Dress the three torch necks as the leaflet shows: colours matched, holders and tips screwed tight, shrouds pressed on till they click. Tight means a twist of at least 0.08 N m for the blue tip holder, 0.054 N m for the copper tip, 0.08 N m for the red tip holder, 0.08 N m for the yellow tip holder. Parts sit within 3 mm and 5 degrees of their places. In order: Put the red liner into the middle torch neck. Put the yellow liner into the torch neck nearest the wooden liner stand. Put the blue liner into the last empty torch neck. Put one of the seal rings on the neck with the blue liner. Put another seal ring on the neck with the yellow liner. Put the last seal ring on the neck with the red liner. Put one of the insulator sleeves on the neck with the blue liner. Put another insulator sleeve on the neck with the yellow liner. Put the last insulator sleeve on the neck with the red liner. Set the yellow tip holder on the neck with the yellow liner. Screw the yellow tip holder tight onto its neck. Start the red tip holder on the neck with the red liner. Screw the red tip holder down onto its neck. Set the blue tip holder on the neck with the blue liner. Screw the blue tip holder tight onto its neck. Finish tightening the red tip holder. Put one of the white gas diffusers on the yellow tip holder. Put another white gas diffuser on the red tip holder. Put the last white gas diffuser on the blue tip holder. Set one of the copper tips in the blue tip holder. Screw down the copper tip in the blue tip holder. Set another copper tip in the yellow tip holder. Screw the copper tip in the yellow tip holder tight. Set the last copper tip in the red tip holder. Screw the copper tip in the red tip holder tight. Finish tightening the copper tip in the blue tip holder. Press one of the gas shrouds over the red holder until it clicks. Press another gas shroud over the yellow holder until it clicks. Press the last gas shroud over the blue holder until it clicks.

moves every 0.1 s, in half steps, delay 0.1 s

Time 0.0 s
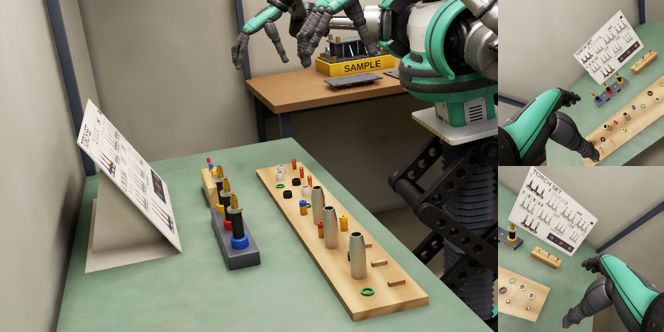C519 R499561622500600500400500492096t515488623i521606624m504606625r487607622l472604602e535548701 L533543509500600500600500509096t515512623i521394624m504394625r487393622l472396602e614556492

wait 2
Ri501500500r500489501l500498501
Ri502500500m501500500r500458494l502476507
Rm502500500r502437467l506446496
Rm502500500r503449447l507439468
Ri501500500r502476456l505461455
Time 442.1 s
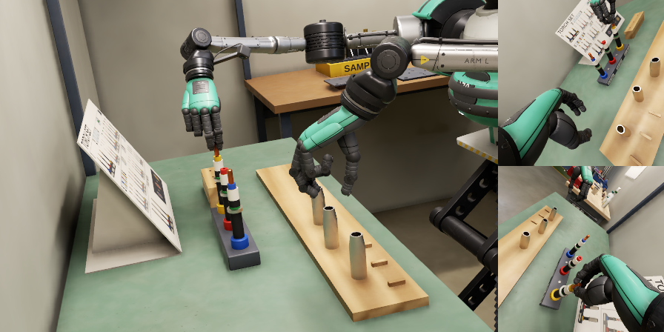C519 R470589549500600500502500400000t515539624i524556625m506553624r490540563l479539557e538554612 L520586462500600500595500470034t515478624i524429625m506429625r490460566l479461559e623546431

R503498499500582500500i499494498m500499500r500500497l500500498
R503500499500592500500t502511496r500500497l500500498
R503500497498598499500t502513495i498492497m500497499l500500498e512464543
R503500497498600499500t502514495r500501497l500501498
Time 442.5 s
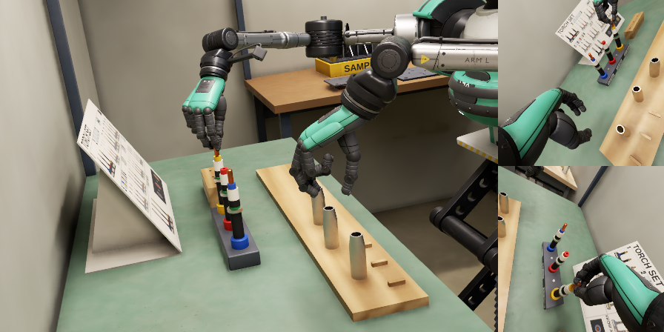C519 R470589550500600501448501415000t515540624i524556625m506552624r490540560l479540555e540552629 L520586462500600500595500470034t515478624i524429625m506429625r490460566l479461559e623546431

R501500496498602499500l500501498
R500500496501604498500t502513495l500501498
R500500496501606498500r499501499e492470437
R500500496502608501500
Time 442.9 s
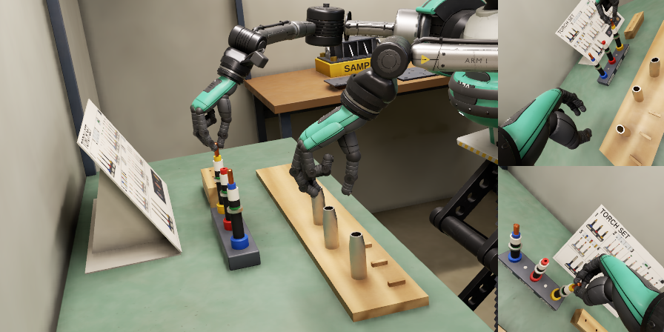C519 R471589549501600499404500471000t515540624i524556625m506551624r491541557l478541552e541545628 L520586462500600500595500470034t515478624i524429625m506429625r490460566l479461559e623546431

R498500495502608501500
R497500497503606499500m500498499r500502499l500501499e497494388
R497500497503602499500
R497500497503594499500
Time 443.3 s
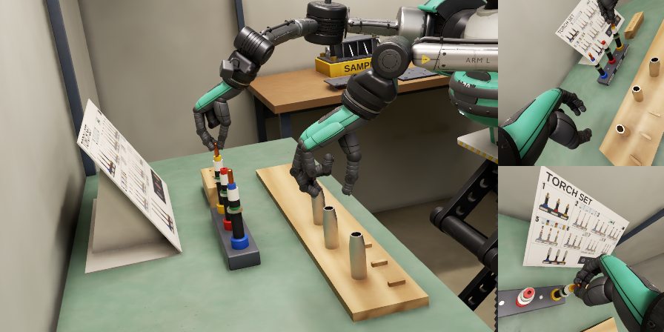C519 R471589549500600499411500545000t515539624i523556625m506550624r490542556l478541551e540541610 L520586462500600500595500470034t515478624i524429625m506429625r490460566l479461559e623546431

R497500497501584498500t502511496i499495498m500499500
R499500497501556498500t501504499i500498500m500499500
R501502498500528500500t500499500i500501500m500501500r500499500
R500502500500506500500t500498500i500501500m500501500
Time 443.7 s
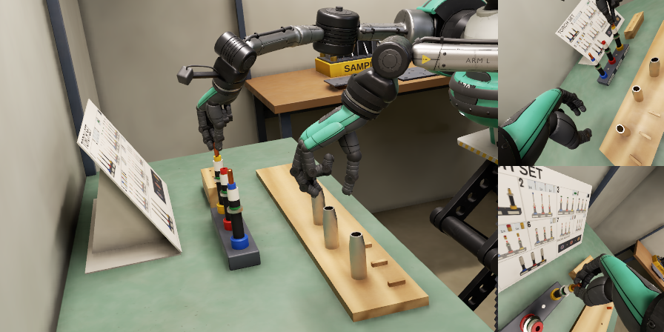C519 R470589548499600499449500586000t515539624i524556625m506551624r490543556l478542551e543545588 L520586462500600500595500470034t515478624i524429625m506429625r490460566l479461559e623546431

R500502500501490498500t500498500i500502500m500502500
R498500499501458498500t500498500i500503500m500503500e486482559
R500500500501430498500t500497500i500504500m500505501
R499500502499410497500i500502500m501506501
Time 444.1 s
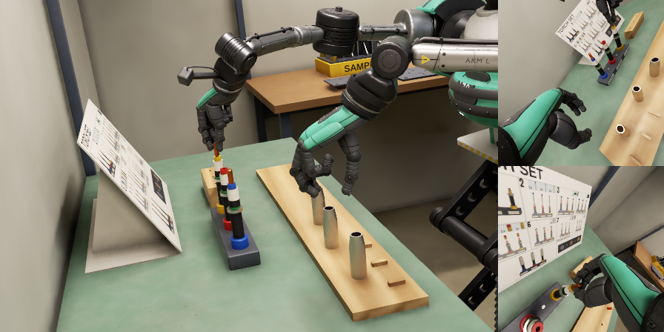C519 R470589548499600500441499581003t515537624i524558625m506551624r490542556l478542551e542544592 L520586462500600500595500470034t515478624i524429625m506429625r490460566l479461559e623546431

R499500502499400497500i499500500m501506501e491490614
R502500501499396497500i500499500m501504500
R504500501499394497500m500501500e505508600
R503498503498394499500m500502500r500500503l501498502
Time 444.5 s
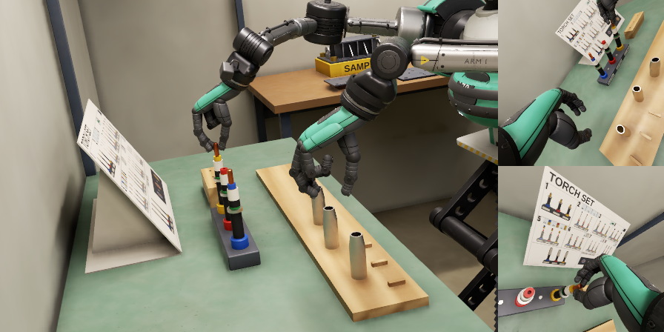C519 R470590548500600500403500525009t514534624i523560625m507558624r490542556l478542551e539541615 L520586462500600500595500470034t515478624i524429625m506429625r490460566l479461559e623546431

R500498504498394499500l501498503
R499500504498396499500m500501501r500499503l501497503e507530550
R497500503498396499500l501498503
R497498503498398499500i500501500m500501500r500500502l501498503
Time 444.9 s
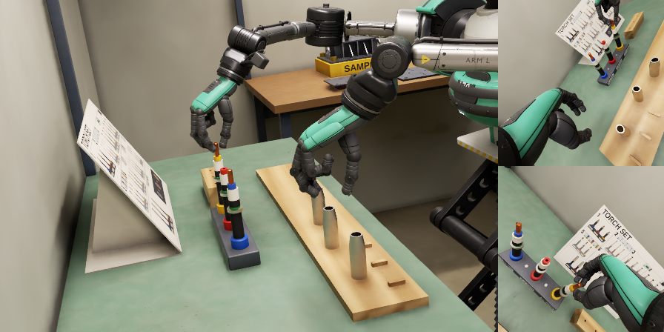C519 R471590549500600501412501452010t515534624i524560625m507559625r490542559l479540553e541546629 L520586462500600500595500470034t515478624i524429625m506429625r490460566l479461559e623546431

R497498501498398499500t500499500m500501500r500500502l500501504
R500500500496404499500t500505500i500495500m500495500r500499506l500501505
R500500500496414499500i500495500m500496500
R498500499498424499500i500495500m500495500l500500502
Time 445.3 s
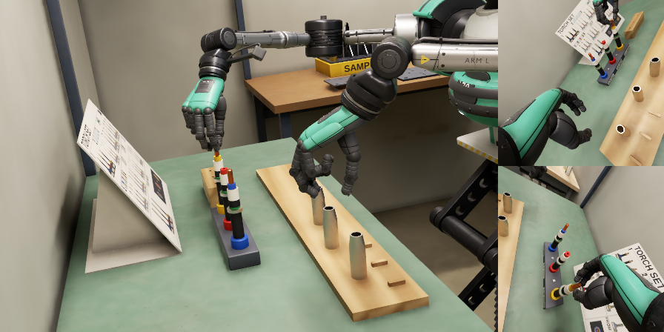C519 R470589549500600501466501406010t515534624i524559625m507559625r490541562l479539558e539553625 L520586462500600500595500470034t515478624i524429625m506429625r490460566l479461559e623546431

R501500498500442500500t500504500i500499500m500495500
R503500499500470500500t500499500m500495500
Rt501503499i499497499m500499499
Rt501509497i499495498m499498498r500500499l500500498
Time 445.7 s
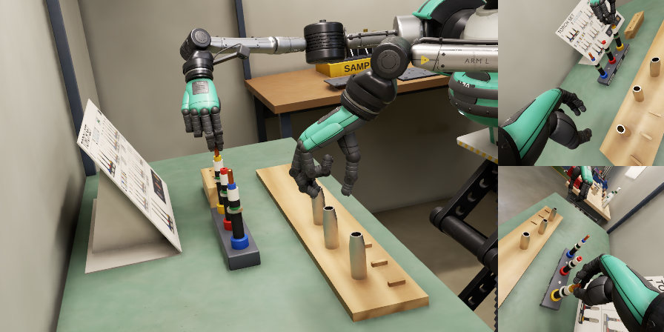C519 R470589549500600500506500400003t514537625i524556626m507554626r490540566l479539560e538553610 L520586462500600500595500470034t515478624i524429625m506429625r490460566l479461559e623546431

Rt502515495i498492497m499496497r500500497l501500497
R499500502502516501500t502513496i499494498
R500498500502544501500t502510497i499495499m500497499r500500497l501501497e503500572
R502498501500566500500i499495498r500500497
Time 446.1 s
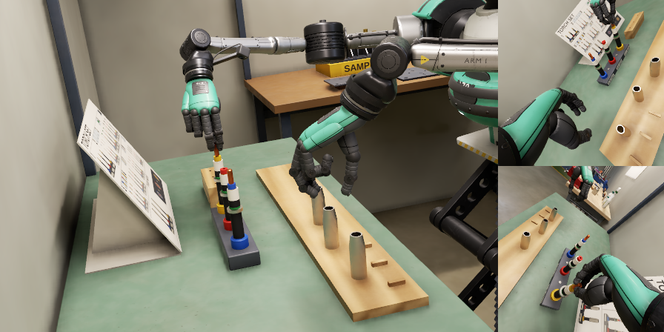C519 R470590549501600500502500400000t515539624i524555625m506553625r490540563l479539557e538553611 L520586462500600500595500470034t515478624i524429625m506429625r490460566l479461559e623546431

R502500501500580500500t501509497i498494498l500500498
R503500499500590500500t502510496m500497498r500500497l500500498
R503500499500598500500t502512495i498493497m500496497l500500498e512464543
R503500499500600500500t502513495r500501497l500501498
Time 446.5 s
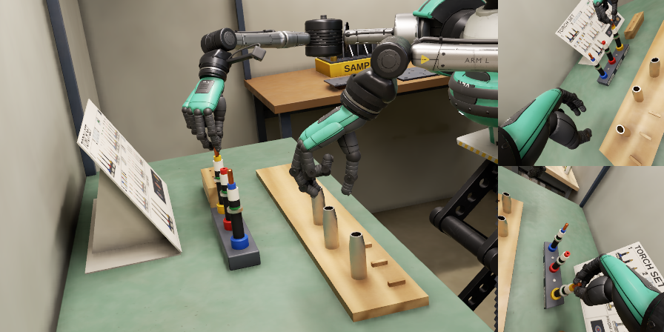C519 R470590549501600501450501414000t514540624i524555626m506553624r491540560l479540555e540551628 L520586462500600500595500470034t515478624i524429625m506429625r490460566l479461559e623546431

R501500498500602500500i498492497m500496498l500501498
R501500498500604500500l500501498
R499498497500606500500r499501499e494466442
R499500497502608501500
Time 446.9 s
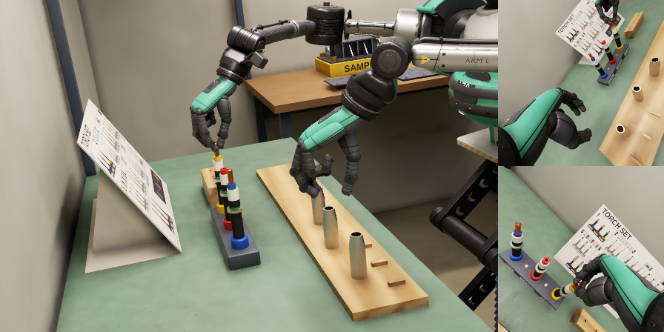C519 R471590549501600500405501469000t514540624i524555625m506552624r491541557l479541552e541544628 L520586462500600500595500470034t515478624i524429625m506429625r490460566l479461559e623546431

R499500497503608499500
R499498497503606499500r500501499l500501499
R498498499503602499500e504502382
R498498499503594499500
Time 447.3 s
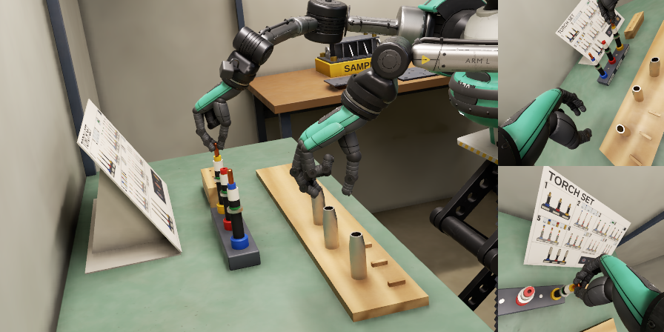C519 R471590549501600499410501543000t514539624i524554625m506552624r490542557l478541551e540541610 L520586462500600500595500470034t515478624i524429625m506429625r490460566l479461559e623546431

R496498499500584500500r500501499
R498498499500560500500t502511496i499496498m500499499r500500501l500499501
R500500500501532498500t502503499i500501500m500504501r500499504l501498505
R500500500501510498500t501496500i500505500m500508501r500498508
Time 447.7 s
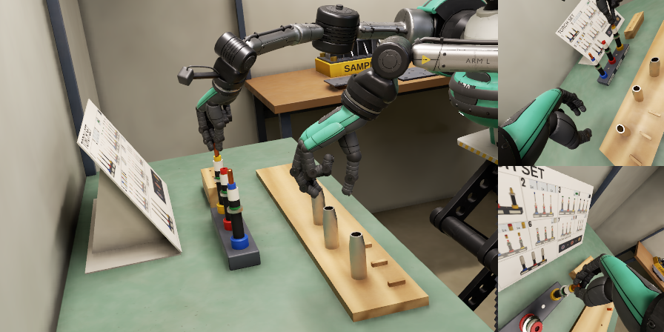C519 R470589548500600499448500586000t514539624i524554625m506552624r490543556l478542551e543544589 L520586462500600500595500470034t515478624i524429625m506429625r490460566l479461559e623546431

R499500502500494500500t501494500i500506500m500508501r500499505l501498507
R499500502498466499500t502494500i500506500m500507501
R501500503499438497500i500503501r500500502l500499503
R503498503501418498500t500499500m500500501
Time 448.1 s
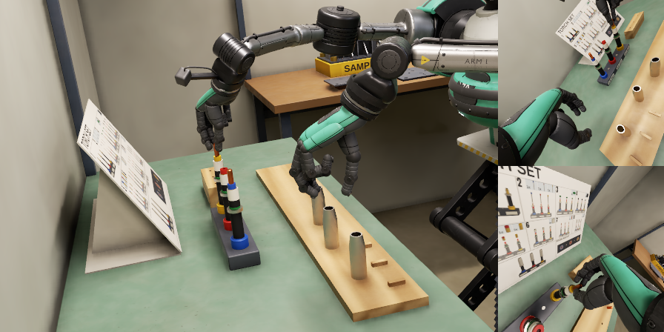C519 R470590548500600500444500583011t515534624i524560625m506560625r490541563l479539558e542544591 L520586462500600500595500470034t515478624i524429625m506429625r490460566l479461559e623546431

R506498502501406498500i500499500m500499500r500500502l500500501
R504500501498398499500r500500502e497496614
R502500501498394499500
R501500503498394499500e508512593
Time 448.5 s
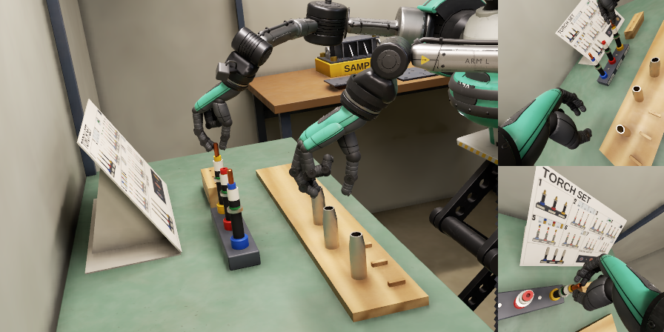C519 R470590549500600501405500531013t515533624i524560626m506560625r490541565l478539560e539541613 L520586462500600500595500470034t515478624i524429625m506429625r490460566l479461559e623546431

R501502503499394497500
R499500502499394497500
R499498502498396499500
R497498501496400499500e497534507
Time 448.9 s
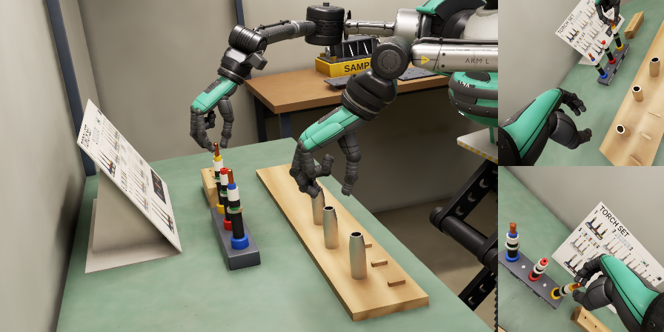C519 R471590549501600502410501457012t515533624i524560625m506560625r490541566l479539560e541546629 L520586462500600500595500470034t515478624i524429625m506429625r490460566l479461559e623546431

R497498501496400499500
R498500499496400499500t500502500i500497500m500497500
R497502501498408499500t500503500i500495500m500496500
R498500499498418499500t500503500i500495500m500495500
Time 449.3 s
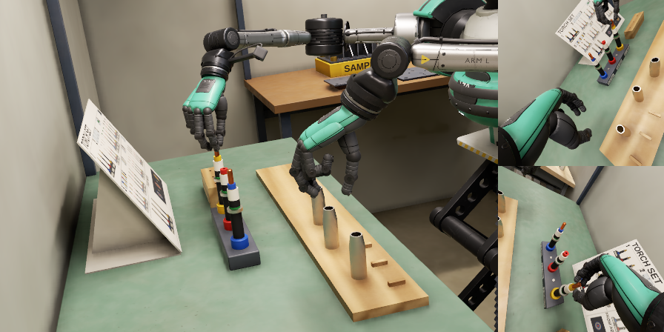C519 R470589550500600501461501408012t515533624i524560625m506560625r490541566l479539560e539552626 L520586462500600500595500470034t515478624i524429625m506429625r490460566l479461559e623546431

R500500500498436499500t500503500i500499499m500495500
R502500501500464500500t500503500i499500499m500495500
Rt500503501m500495500
Rt500503500
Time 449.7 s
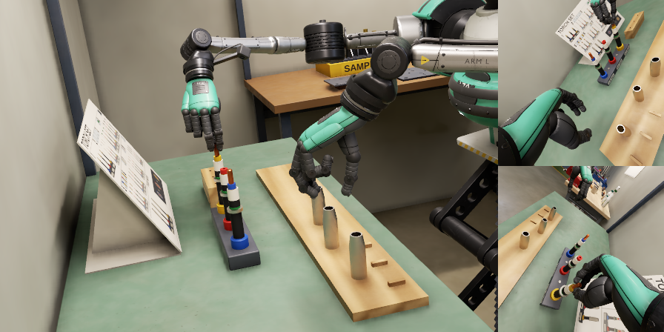C519 R470590549500600500505500400004t515537624i524557625m506554625r490541566l479539560e538553610 L520586462500600500595500470034t515478624i524429625m506429625r490460566l479461559e623546431

Rt500504500
R500500500500514500500t500502499
R500500500500544500500t501507498i500497499m500495497r500500499l500500499e504502570
R501500503500566500500t501512495i499495498m500493496r500500497l501500497
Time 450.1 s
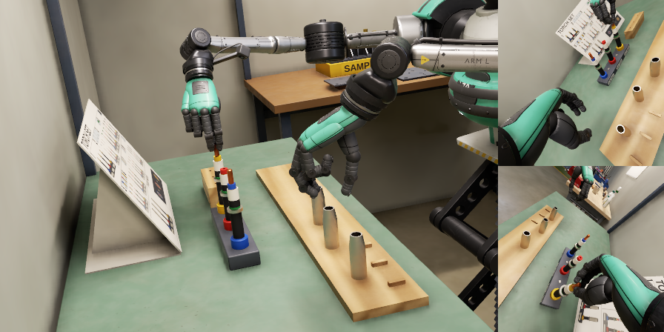C519 R470589549500600501503501400002t515538625i523558625m506553626r490541566l479539560e538553611 L520586462500600500595500470034t515478624i524429625m506429625r490460566l479461559e623546431

R504500501499580502500t501510497m500496498
R504500500499592502500t501510496i499494498r500500497l501501497
R503500497499598502500t502511496i499492498r500500497l501500497e513464545
R503500497498600499500t502512496m499495498l501500498
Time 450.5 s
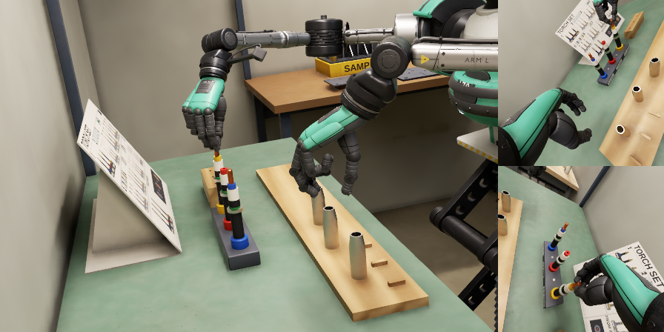C519 R470590550500600501449501414000t515541624i524558625m506549624r490541563l479539557e540552628 L520586462500600500595500470034t515478624i524429625m506429625r490460566l479461559e623546431

R501500496498602499500r500500497l500500498
R500500496500604500500l500500498
R500500496502606501500t504512496m500497498r500501497l500500498e495464440
R500500496502606501500
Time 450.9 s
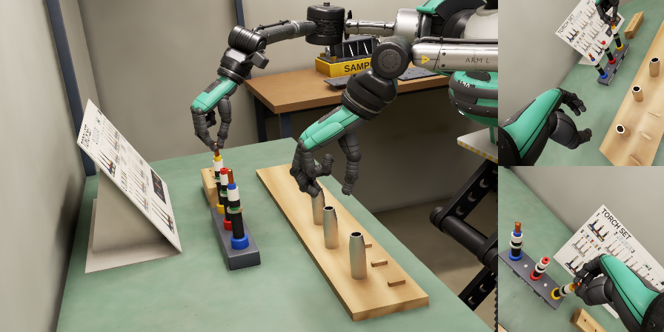C519 R471590549500600500405500469000t514541624i524557625m505547624r490540559l479539554e541544628 L520586462500600500595500470034t515478624i524429625m506429625r490460566l479461559e623546431

R497500497502608501500t504513495l500501498
R497500497502608501500i498493497r499501498
R497500497503602499500e506504383
R497500497501594498500
